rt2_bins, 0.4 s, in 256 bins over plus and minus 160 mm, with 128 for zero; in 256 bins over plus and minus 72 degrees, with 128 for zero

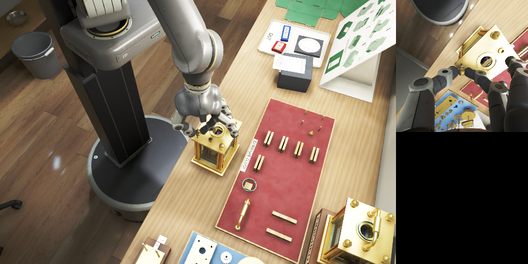R 475 -54 184, 0 0 -100, 59 81 0, 10, tips 0 -19 176, 30 95 177, 0 15 178, -30 94 176. Base. Camera 799 -410 885, -38 41 -83, 75 66 -1

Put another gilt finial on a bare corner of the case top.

0 127 129 128 128 128 129 255 128 128 128 128 128 128 128 128 128 128 128 128 128 128 128
